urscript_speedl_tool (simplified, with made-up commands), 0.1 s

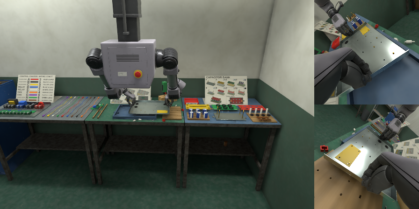R 105 748 1674, 3 100 0, -100 3 6, 0, tips 15 41 123, 21 52 125, 5 52 125, -11 52 121, -28 49 110. L -251 747 1696, -3 100 -1, -100 -3 7, 0, tips 15 -41 123, 21 -52 125, 5 -52 125, -11 -52 122, -28 -49 110. Base. Camera 1599, 0 40 92, 100 1 0

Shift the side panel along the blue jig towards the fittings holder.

right: speedl(in_tool([-0.008, -0.124, 0.007, 0.00, 0.00, 0.00]), a=5)
right: rq_move(255)
right: set_thumb([0.000, 0.000, 0.000])
right: set_index([0.000, 0.000, 0.000])
right: set_middle([0.000, 0.000, 0.000])
right: set_ring([0.000, 0.000, 0.000])
right: set_little([0.000, 0.000, 0.000])
left: speedl(in_tool([-0.015, -0.124, 0.002, 0.00, 0.00, 0.00]), a=5)
left: rq_move(255)
left: set_thumb([0.000, 0.000, 0.000])
left: set_index([0.000, 0.000, 0.000])
left: set_middle([0.000, 0.000, 0.000])
left: set_ring([0.000, 0.000, 0.000])
left: set_little([0.000, 0.000, 0.000])
set_base([0.000, 0.000, 0.00])
